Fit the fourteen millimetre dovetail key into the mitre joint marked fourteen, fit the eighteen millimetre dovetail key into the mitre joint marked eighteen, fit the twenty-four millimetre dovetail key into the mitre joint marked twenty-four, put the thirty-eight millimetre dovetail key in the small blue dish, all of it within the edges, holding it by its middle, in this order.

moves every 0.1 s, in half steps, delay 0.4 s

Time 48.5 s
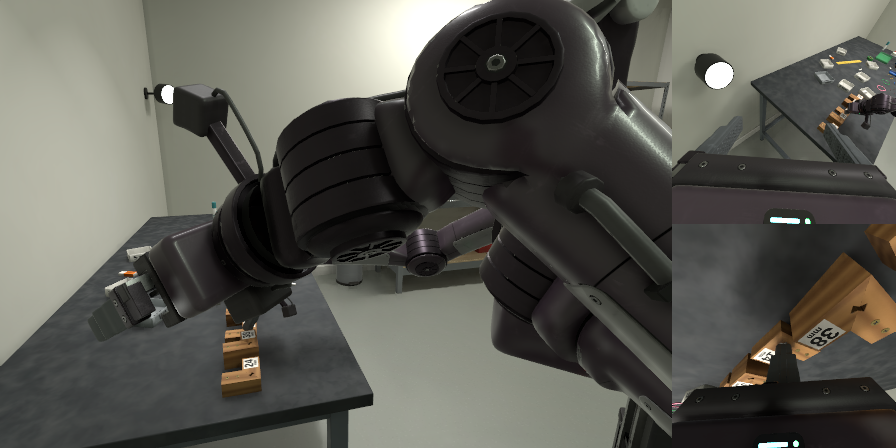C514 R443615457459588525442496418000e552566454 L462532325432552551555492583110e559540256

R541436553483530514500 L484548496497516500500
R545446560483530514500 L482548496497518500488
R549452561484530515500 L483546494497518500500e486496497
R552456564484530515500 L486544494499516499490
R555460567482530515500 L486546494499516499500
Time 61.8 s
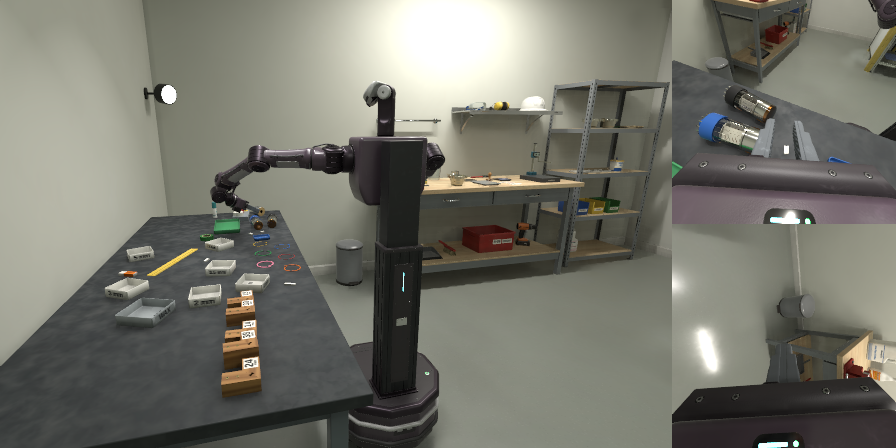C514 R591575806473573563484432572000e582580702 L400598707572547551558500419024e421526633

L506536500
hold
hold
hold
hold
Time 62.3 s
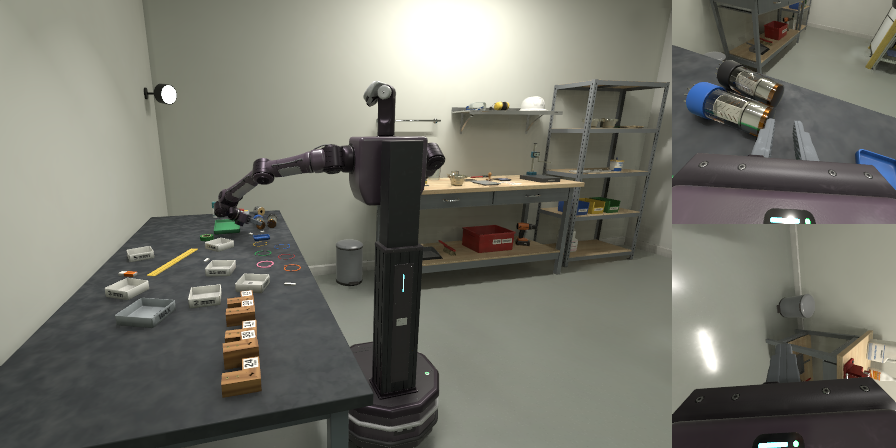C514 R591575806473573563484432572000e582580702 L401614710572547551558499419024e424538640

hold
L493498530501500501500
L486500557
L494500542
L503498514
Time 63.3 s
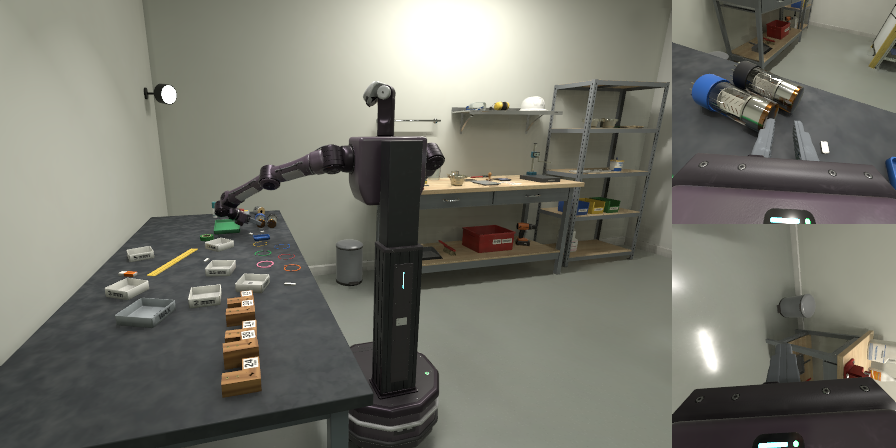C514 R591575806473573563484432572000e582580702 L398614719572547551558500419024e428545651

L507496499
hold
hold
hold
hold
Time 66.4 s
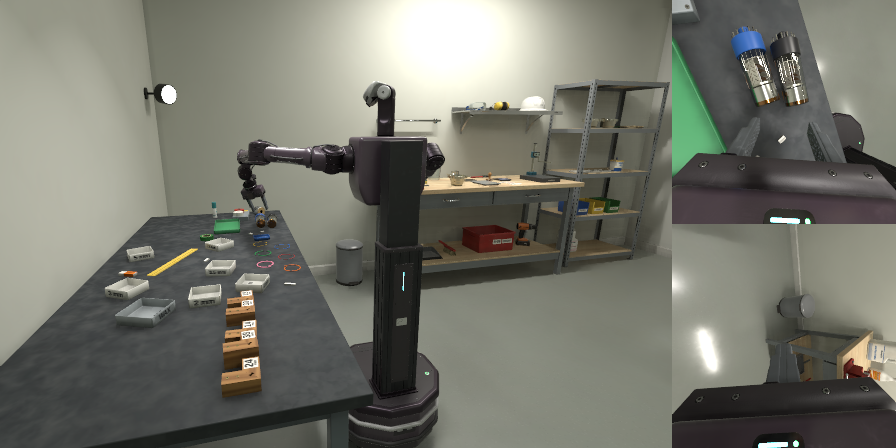C514 R591575806473573563484432571000e582580703 L401596717525593528596480482064e421518634

B543498499
B543498500
B539498500
B533498500
B525499500
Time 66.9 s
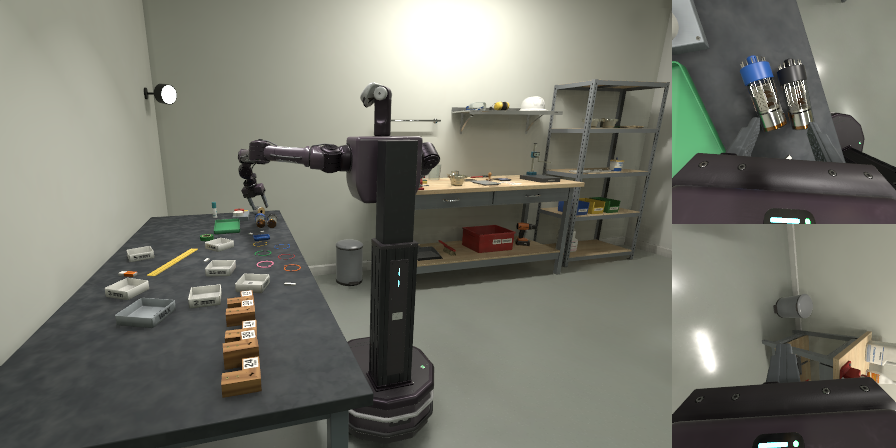C514 R588576823473573563484432572000e579580721 L398596735525593528596480482064e418518653

B515500500
hold
hold
hold
hold
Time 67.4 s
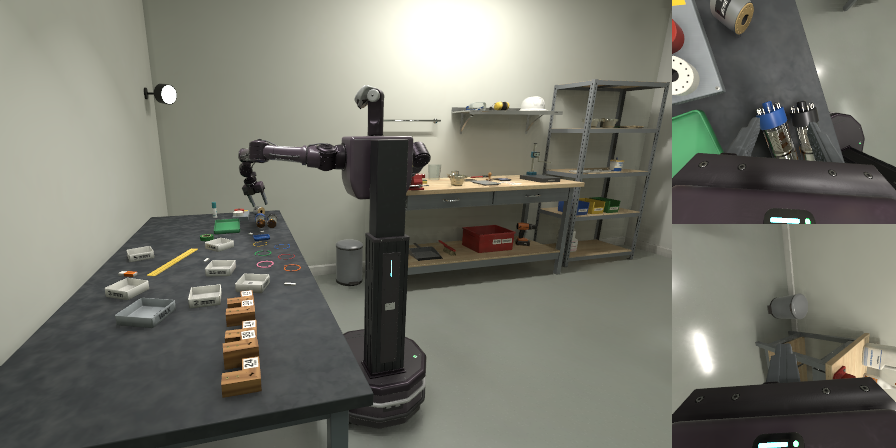C514 R584576841473573563484432572000e574580737 L394596752525593528596480482064e414518668

hold
hold
hold
hold
L501502499497496503500
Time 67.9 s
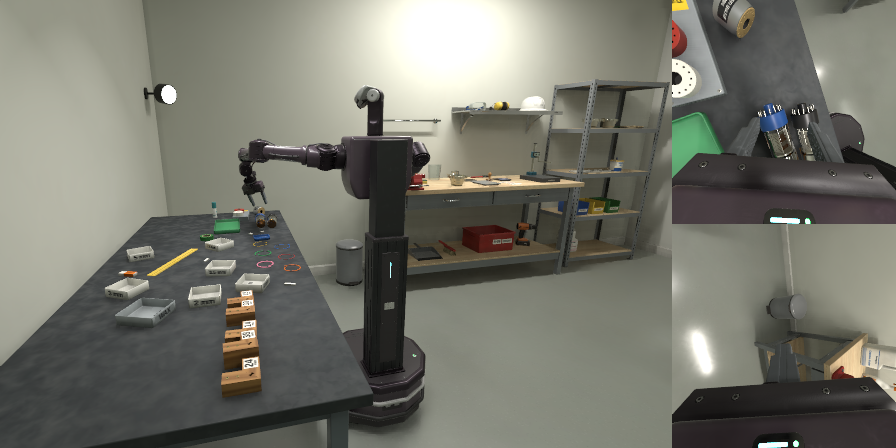C514 R584575840473573563484432571000e575580737 L394596752525593528596480482064e414518668

L501508501491490506500
L499514504486482508500
L496520504480478511500
L497526503480476514500
L497532503482476513500
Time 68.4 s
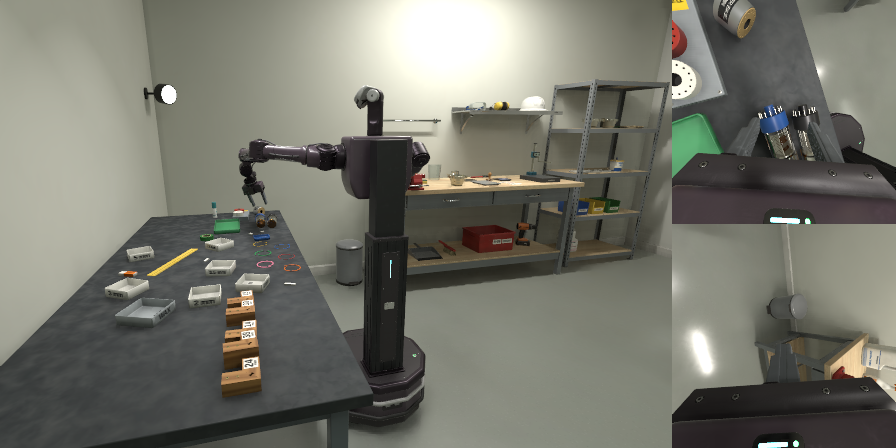C514 R584575840473573563484432571000e574580737 L394597752523594527597481484064e414518670

L499528501483476514500
L500524500484476515500
L501516499487480513500
L501510499491486508500
L501504499
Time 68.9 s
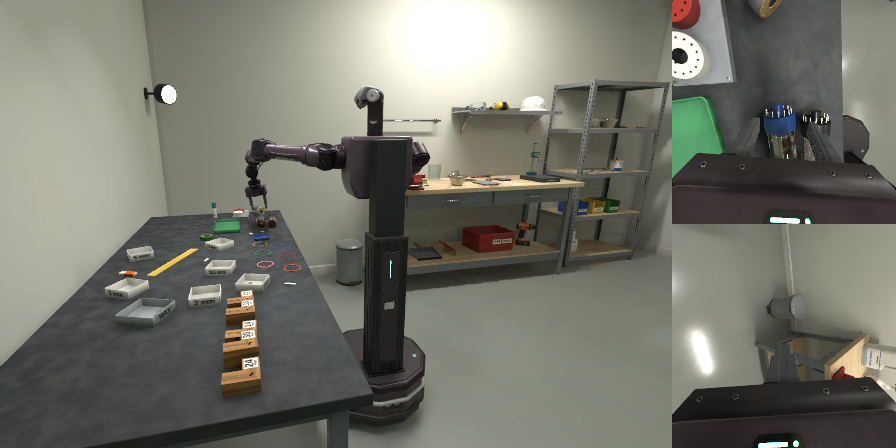C514 R584575841473573563484432572000e575580737 L392604754509599513599490508064e416517679

L503500497499498501500
hold
hold
hold
hold
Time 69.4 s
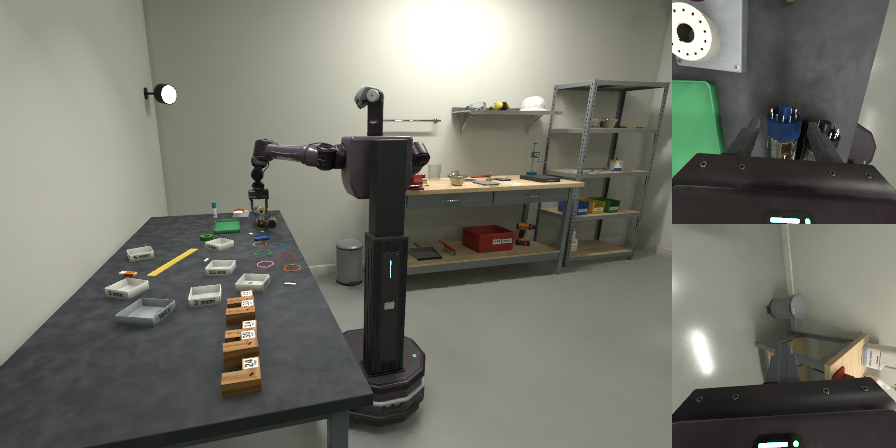C514 R584575841473573563484432572000e574580737 L392608754499600505598500522064e416518683

hold
L500498497
hold
L503498497
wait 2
L503500500
L503504500
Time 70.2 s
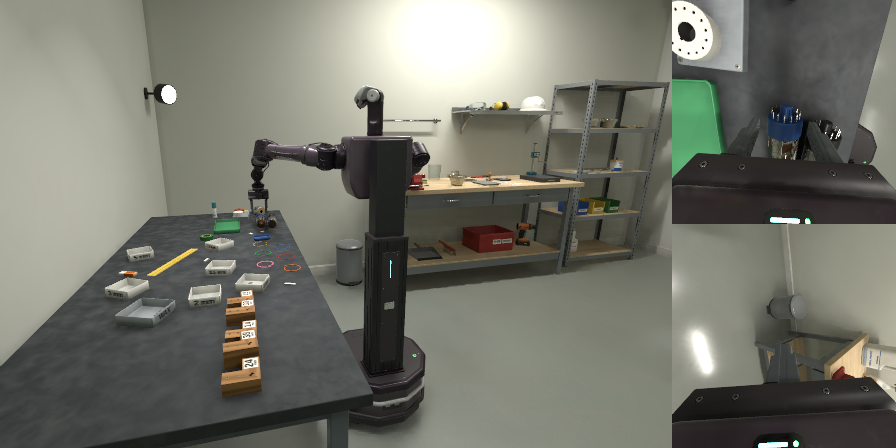C514 R584575841473573563484432572000e574580737 L392608754499600505598500522064e417518683

L504508499
L503512497
L501516499
L503518500
L504518499
L504518499
L504516499
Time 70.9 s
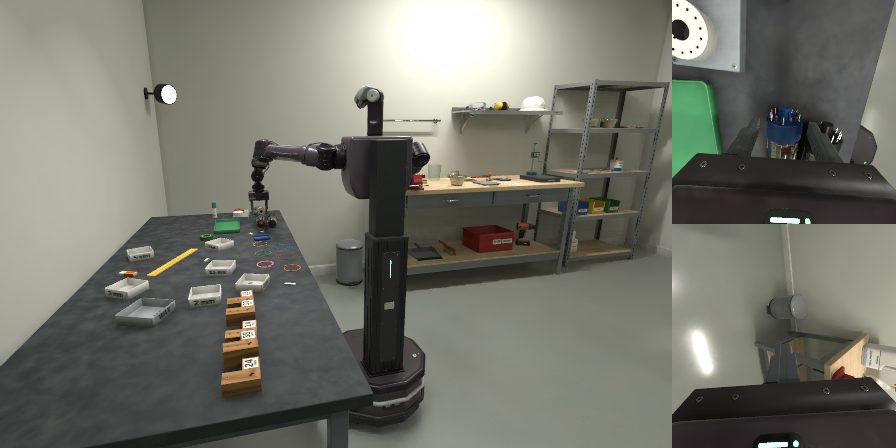C514 R584575841473573563484432572000e574580737 L392611754499600505598500522064e417519684

L503514500
L503508500
L503504497
L503502497
hold
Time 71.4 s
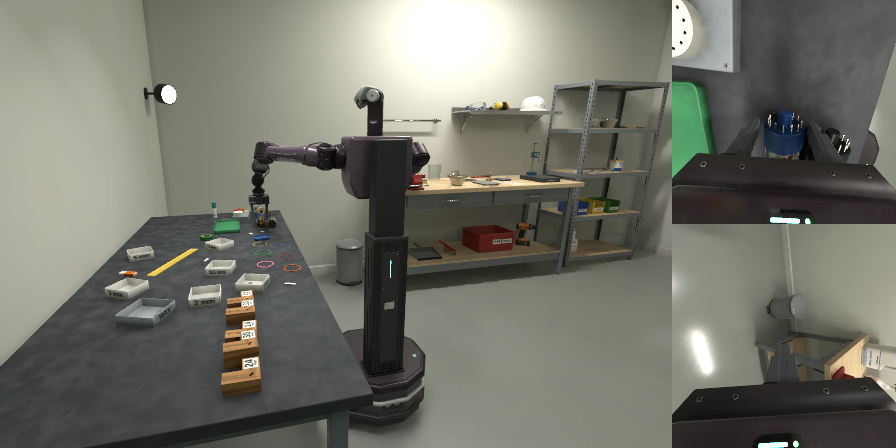C514 R584575841473573563484432572000e574580737 L392616754499600505598500522064e417521685

hold
L501496499500502500488
hold
hold
L503498497
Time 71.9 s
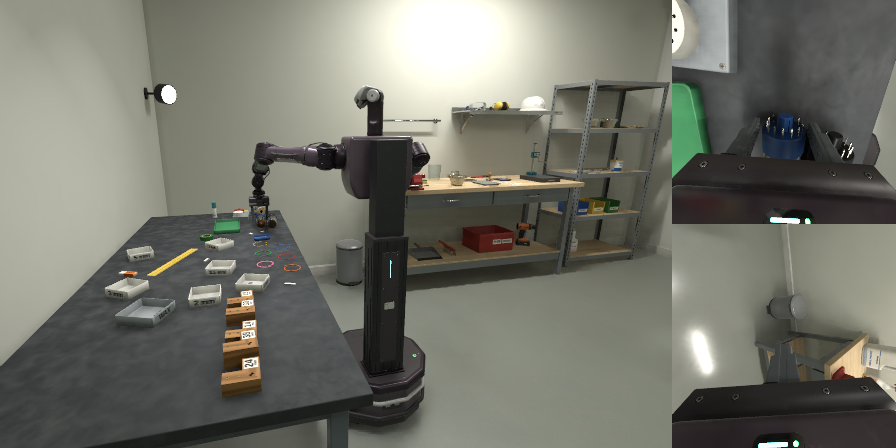C514 R584575841473573563484432572000e574580737 L392618754499600505598500522064e417521685

hold
L503498497500500500494
hold
hold
L500496497
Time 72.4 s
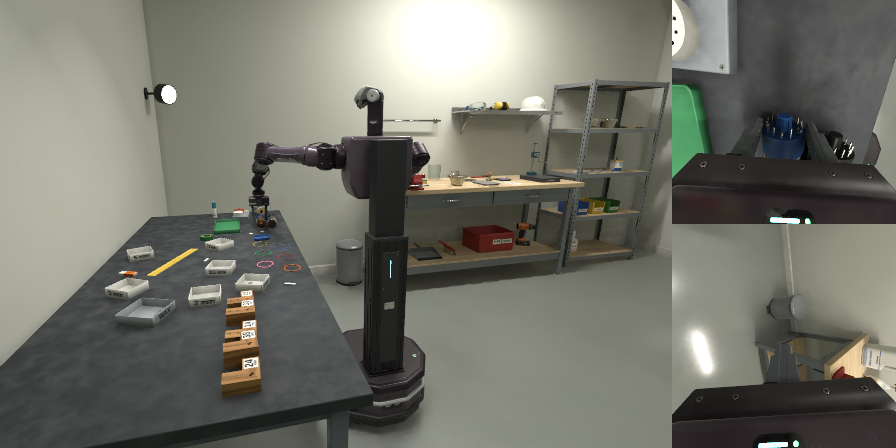C514 R584575841473573563484432572000e574580737 L392618754499600505598500521056e417521685

L496496496
L493494493500498500500
L492492489500496500500
L489490483500494503500
L489490480499492501500
L490492476500492500500
L494494475500494500500
L499496473500494500500
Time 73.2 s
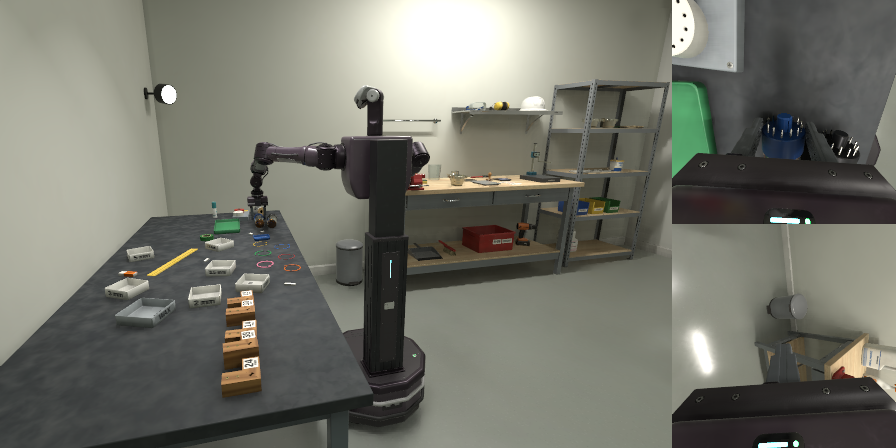C514 R584575841473573563484432572000e574580737 L389617753499600505597500523056e416521684

L500498475500492500500
L502500476500492500500
L503502480500494500500
L501502487499494501500
L504504493497496500500
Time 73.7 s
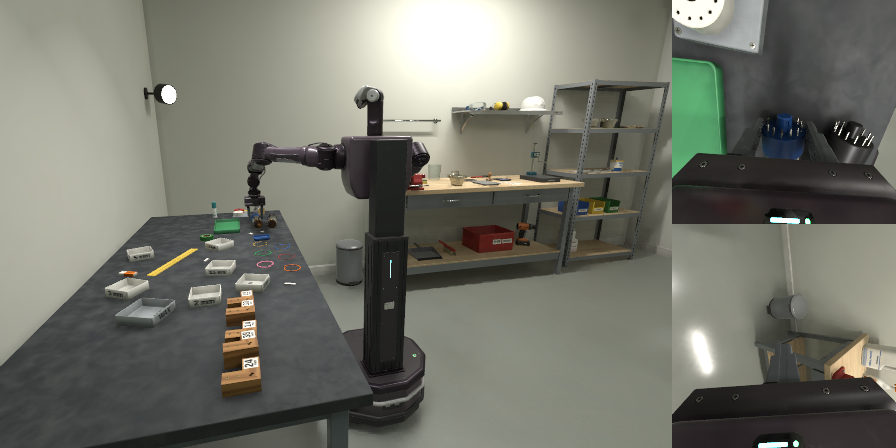C514 R584575841473573563484432572000e574580737 L387616747498600505596500530056e415521677

hold
L503498497500500500511
hold
hold
hold
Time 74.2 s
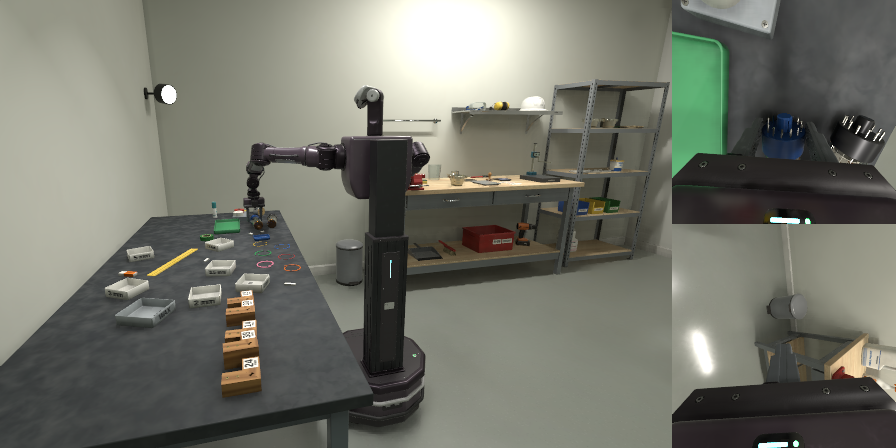C514 R584575841473573563484432572000e575580737 L387618743498600504594500534056e415522676

hold
hold
hold
hold
L503490497
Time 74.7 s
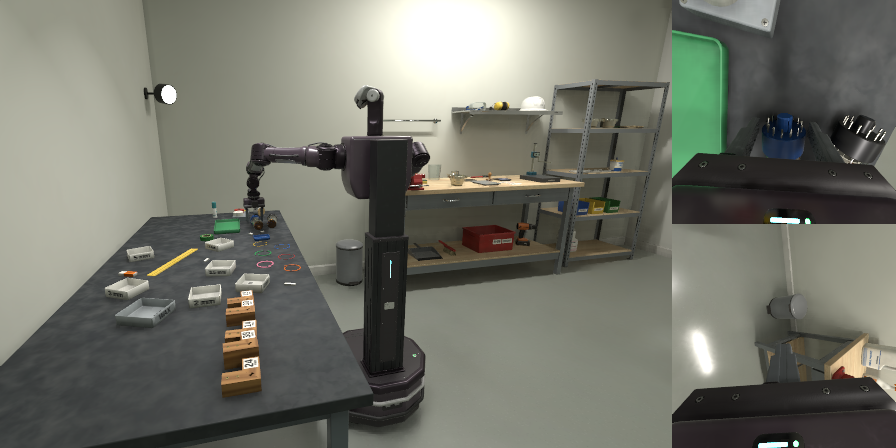C514 R584575841473573563484432572000e574580737 L387618743498600504594500534067e415522675

L503482497
L503474497
L504468496501500499500
L504458493504506496500
L507452487507512493500
L507452482509520489500
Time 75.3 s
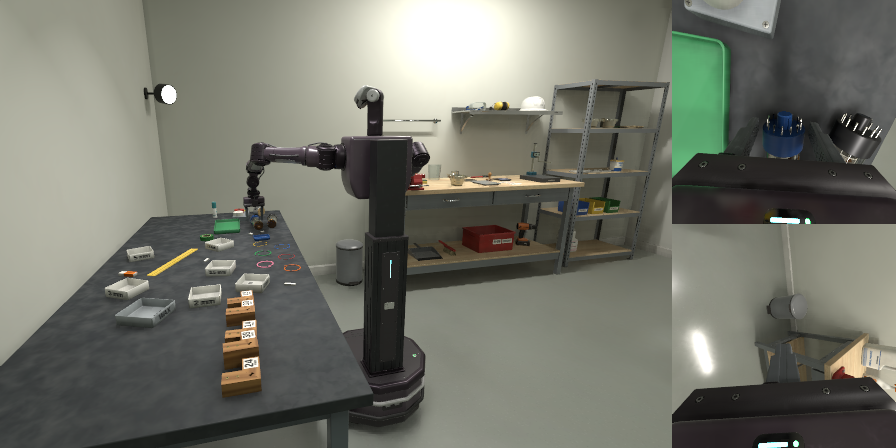C514 R584575841473573563484432572000e574580737 L387615743498600504594500534067e414521674

L509454477513526484486
L511456475516528485500
L514460469516528485472
L514466463517528486500
L516472459517528486460
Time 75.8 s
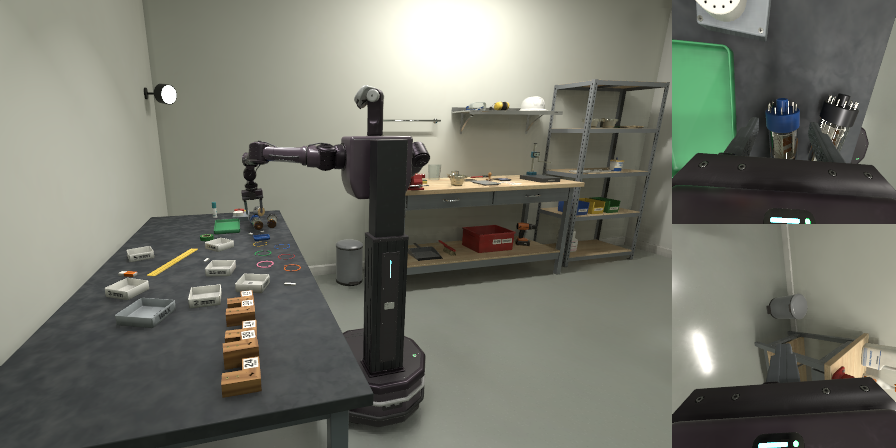C514 R584575841473573563484432572000e574580737 L388603739508599512597490520067e414520665

L516478456520528486466
L517484458520526486500
L517492466516520490500
L511496475511514494500
L509496477509510494500
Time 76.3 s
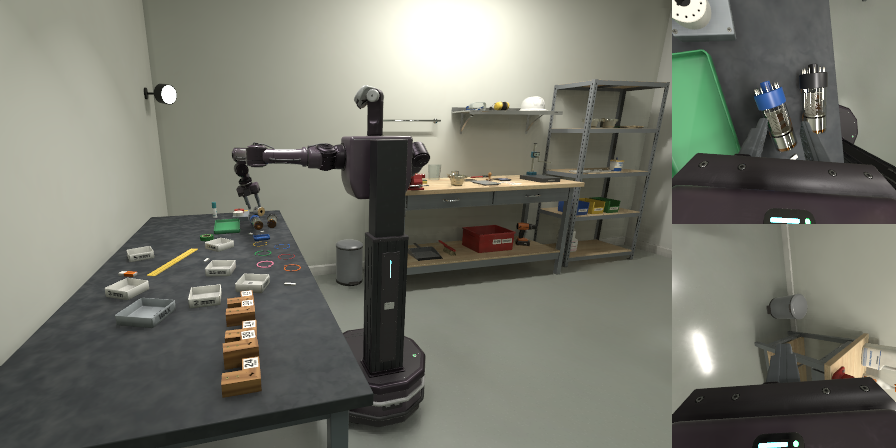C514 R584575841473573563484432572000e575580737 L391595730526594524597476491029e414523652

L509496477509510494500
L513498473511514494500e504500482
Re506502500 L516502462518520493500e507492473
L517508455524524490500
L520512449527526490500
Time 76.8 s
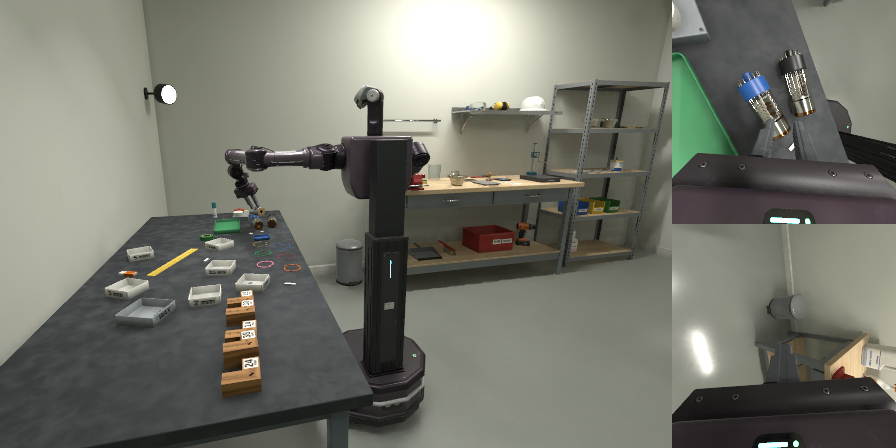C514 R584575841473573563484432572000e575580737 L394594722536588530592471474024e416526645

L520516455527524490500
L520522460527522490500e504490490
R503500500 L517528463528520492500e501488496
L517532466528520492500
L514534475528520494500
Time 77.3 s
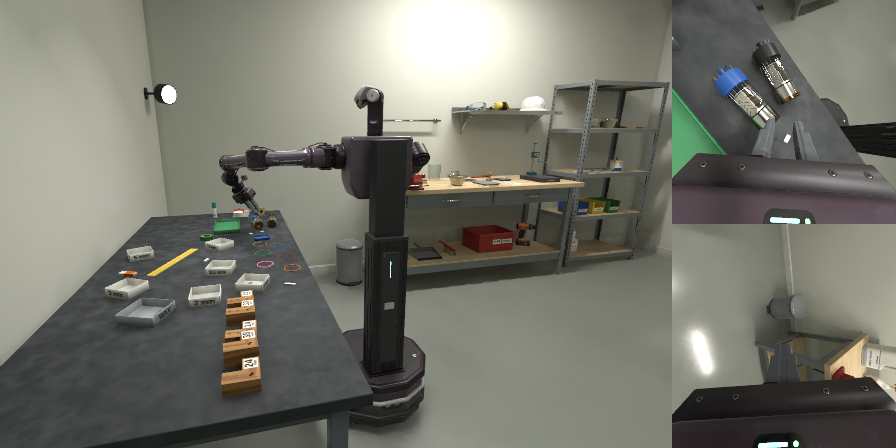C514 R584575841473573563484432572000e575580737 L398597711550577539582472449024e418524636

L511538480527518496500
L510538487527516496500
L510536493528514494500
L508532497528514494500
L506524500524512496500
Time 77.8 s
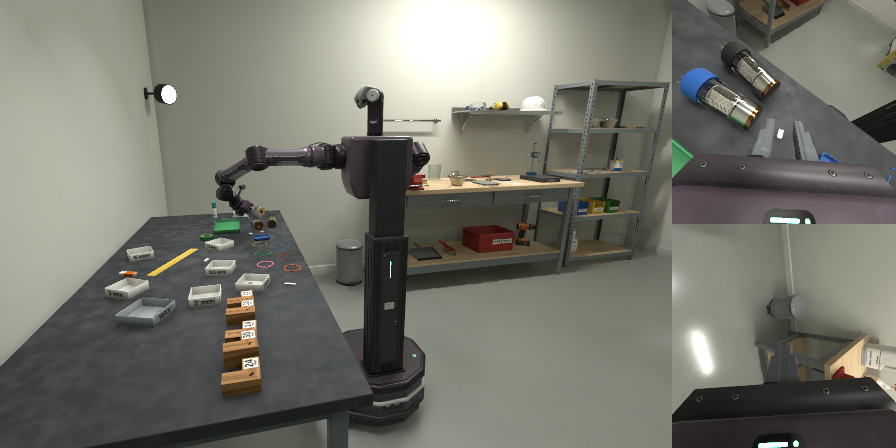C514 R584575841473573563484432572000e575580737 L401606704563562547568484429024e418523638

L504514501517508497500
L503504500510504499500
hold
hold
hold
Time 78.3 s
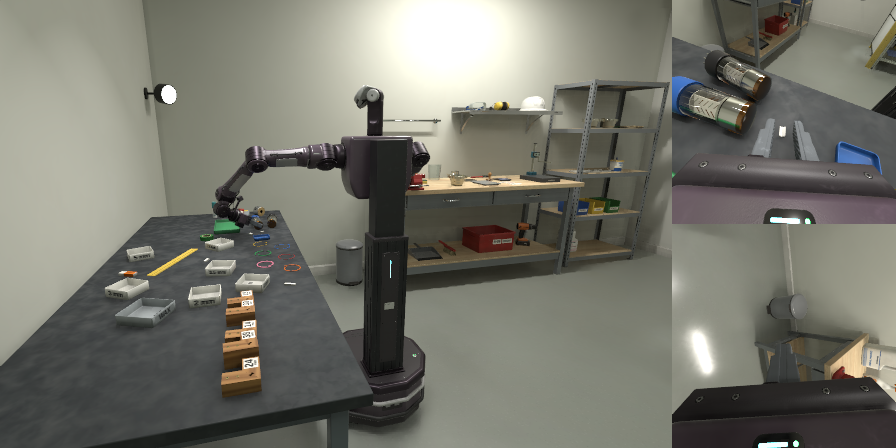C514 R584575841473573563484432572000e575580737 L403614703572547551558498419024e416526645

L507510501499498501495
L513522504
L511524503
L507522501500500503500
L504514501
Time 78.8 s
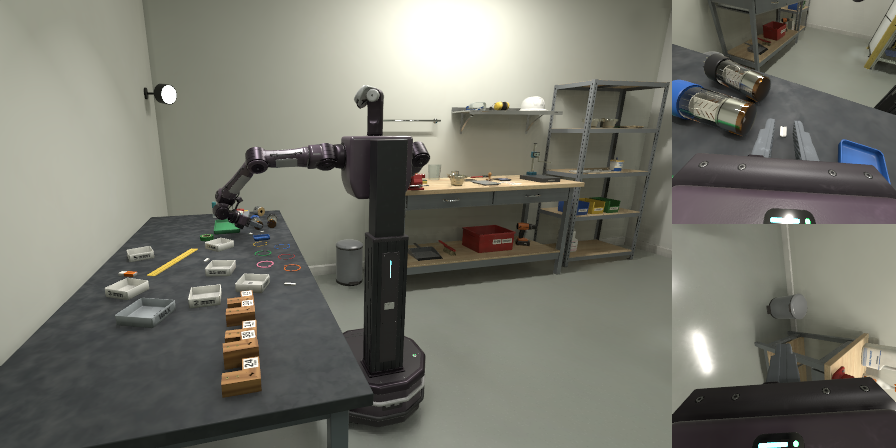C514 R584575841473573563484432572000e575580737 L403615703572547551558499419024e416526644

L504506501
L504500499
L504500499500500500481
hold
hold
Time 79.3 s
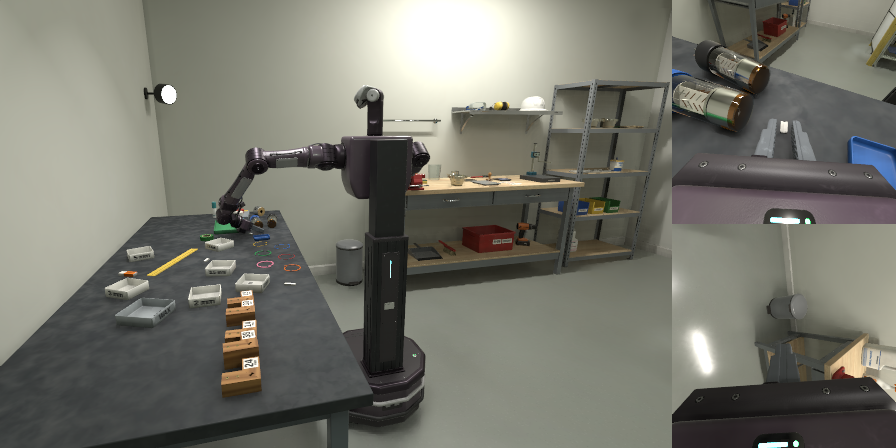C514 R584575841473573563484432572000e575580737 L404620704572547551558500419019e416527644

hold
hold
hold
hold
hold
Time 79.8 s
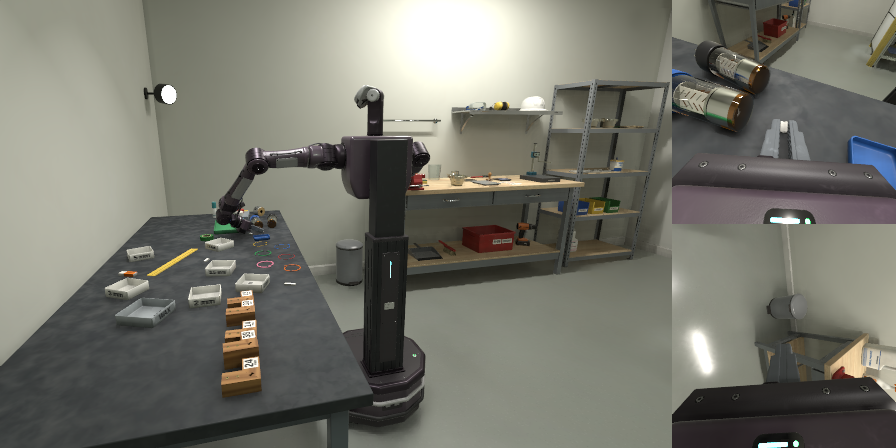C514 R584575841473573563484432572000e575580737 L404620704572547551558500419009e416527644

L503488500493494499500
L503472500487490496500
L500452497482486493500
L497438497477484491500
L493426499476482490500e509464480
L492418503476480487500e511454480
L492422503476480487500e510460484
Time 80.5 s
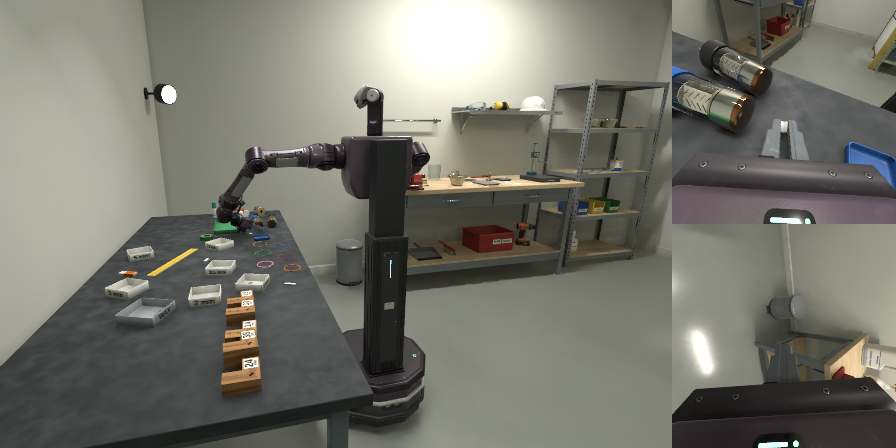C514 R584575841473573563484432572000e575580737 L404617704570549552563493422009e417524641

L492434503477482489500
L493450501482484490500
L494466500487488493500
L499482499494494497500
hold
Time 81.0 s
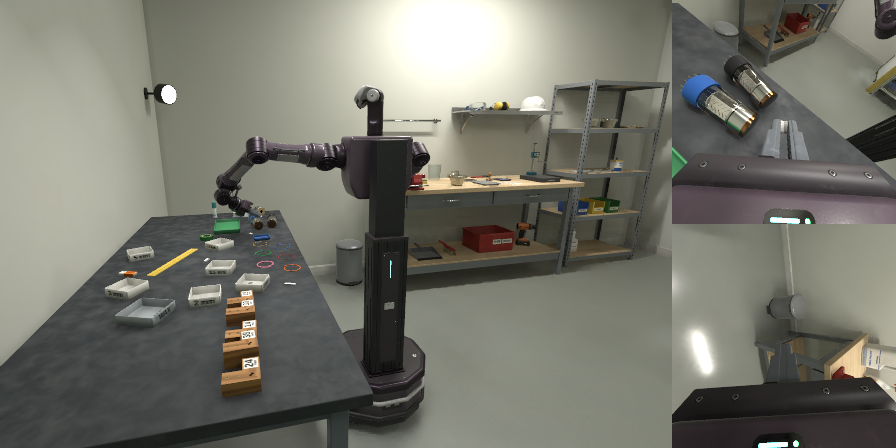C514 R584575841473573563484432572000e575580737 L401597705565554553574470439009e420513635

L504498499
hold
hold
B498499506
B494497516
